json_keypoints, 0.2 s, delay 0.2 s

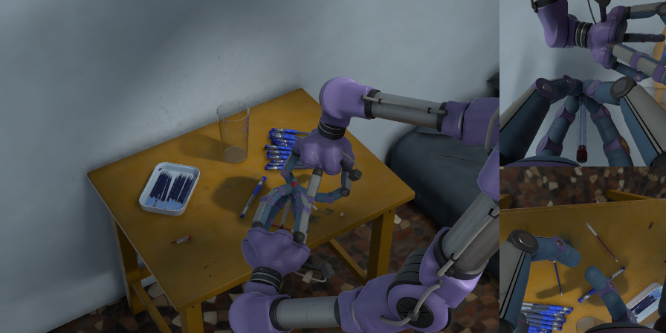R 559 -120 84, 12 23 -97, 94 27 18, 16, tips 0 -17 163, 145 0 159, 0 18 163, -146 0 157. L 525 29 237, 25 -94 24, -56 -35 -75, 4, tips 0 11 178, 11 0 179, 0 -12 178, -13 0 178. Camera -64 1067 1420, 41 -61 -68, -85 -53 -3
{"right": {"points": [544.7, -148.0, 199.9, 542.6, -125.2, 80.8, 576.2, -115.6, 87.3], "thumb": [0.0, -17.4, 162.7], "index": [144.6, 0.0, 158.9], "middle": [-0.3, 17.8, 163.1], "ring": [-146.2, 0.0, 157.3]}, "left": {"points": [494.4, 141.3, 208.0, 518.3, 24.8, 228.0, 531.7, 33.1, 245.9], "thumb": [0.0, 11.1, 178.1], "index": [10.7, 0.5, 178.6], "middle": [-0.3, -12.3, 177.7], "ring": [-12.5, 0.4, 177.8]}}

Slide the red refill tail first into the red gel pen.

{"right": {"points": [556.7, -140.3, 198.7, 555.6, -119.6, 79.2, 584.3, -100.7, 87.4], "thumb": [0.0, -17.3, 162.7], "index": [145.7, 0.0, 157.9], "middle": [-0.3, 17.1, 162.4], "ring": [-146.6, 0.0, 156.9]}, "left": {"points": [493.0, 148.9, 210.4, 518.0, 33.1, 232.0, 529.2, 40.0, 247.1], "thumb": [-2.0, -9.3, 165.0], "index": [-19.5, 1.3, 156.4], "middle": [0.6, 14.9, 159.5], "ring": [17.7, 1.3, 156.6]}}
